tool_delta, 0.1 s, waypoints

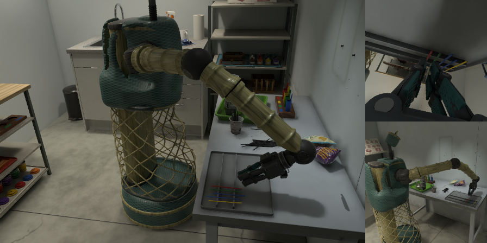R 211 705 916, -80 58 16, -20 0 -98, 11. Base. Camera 778, -2 45 89, 100 4 0

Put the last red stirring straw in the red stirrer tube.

R504502509 B500500500
